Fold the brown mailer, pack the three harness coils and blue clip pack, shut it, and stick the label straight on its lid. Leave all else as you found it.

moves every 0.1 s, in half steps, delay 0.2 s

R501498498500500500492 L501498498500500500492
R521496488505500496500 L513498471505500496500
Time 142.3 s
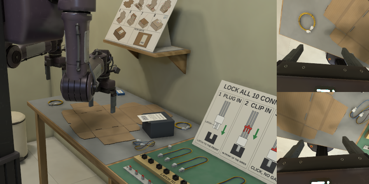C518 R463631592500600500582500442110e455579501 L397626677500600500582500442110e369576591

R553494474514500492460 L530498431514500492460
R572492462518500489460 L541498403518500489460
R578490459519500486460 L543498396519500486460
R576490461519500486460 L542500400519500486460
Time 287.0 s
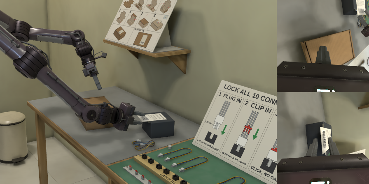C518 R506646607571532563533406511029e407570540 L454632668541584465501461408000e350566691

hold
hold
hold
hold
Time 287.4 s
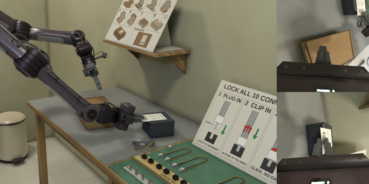C518 R506645607571531563532406510003e407569540 L453632668542584465501461408000e350566691

hold
R492506497
R491492495
R480466486502500501500
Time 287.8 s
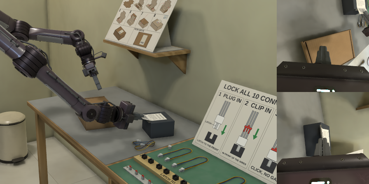C518 R506643607572530563531405510000e407569539 L453633668541584465501461408000e350566690

R459430472510498495500
R438420473514496492500
R418438491511494493500
R406466513508492495500
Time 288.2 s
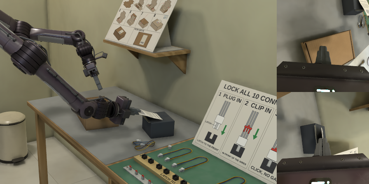C518 R498632602572525565529404505000e409560521 L454632668541584465501461408000e350566691

R401486526506492496500
R397494531503492497500
R396494528503494499500
R395494526503496499500
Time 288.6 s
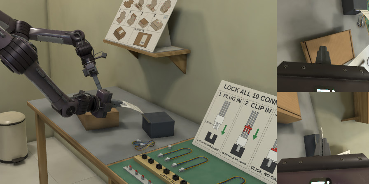C518 R477628606569520570526403503000e406559511 L454633668541584465501461408000e350566690

R397496526503496499500
R405498540e495522515
R418502562501498496500e500532536
R436504581501500492500e498546559
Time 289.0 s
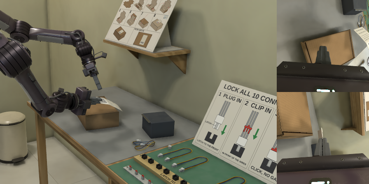C518 R455627613567519572526403502000e403561510 L453632668541584465501461408000e350566690

R458508593498502489500e495552577
R468508599497504486500e492552591
R470510600495506485500e485550599
R476506577493506489500
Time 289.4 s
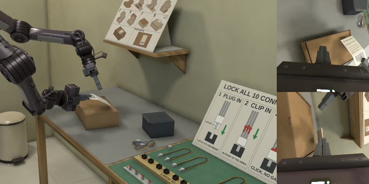C518 R445629633569514571518402503000e402572526 L454632668541584465501461408000e350566690

R487500536
hold
hold
hold
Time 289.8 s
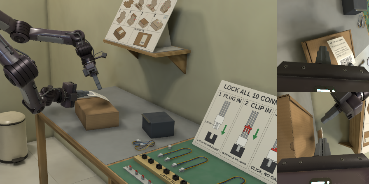C518 R441630644572513568513401505000e400577536 L453632668542584465501460408000e350566691

hold
hold
R501500498
hold
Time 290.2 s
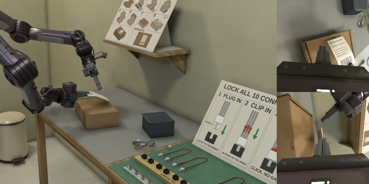C518 R442630643572513569513401505000e400577536 L453632668541584465501461408000e350566690

hold
hold
R494518493 L507502469
R491538488500502500500 L518508439
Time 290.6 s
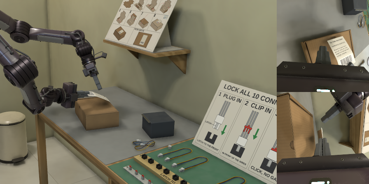C518 R442630643572513569513401505000e400577535 L453632668541584465501461408000e350566690

R491538490 L522512427
R494528494 L522516434
R494522498 L516534450
R494518498500500500514 L507548470
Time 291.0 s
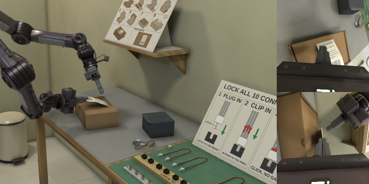C518 R441638641572513568513401505000e396581538 L459636654541584465501461408000e355567683

R494510500 L500542487
L497528497
L496512499501500498500
R497498497
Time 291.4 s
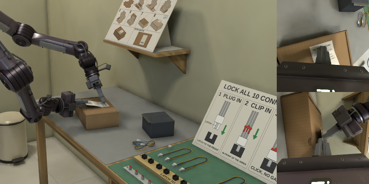C518 R440641641572513568513401505014e394582539 L460644650542584464501460408000e358568678

R486500486
R474500473 L494506498
R467498469 L494494498
R468494465e502496477 L487484495
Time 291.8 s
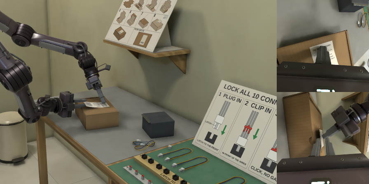C518 R437641638572513568513401505014e394582536 L460644650542583465501461408000e357568678

R479476446e513480458 L463482484
R491456424e520466433 L440492478
R493448414e520456422 L451510482
R495452420 L477522492
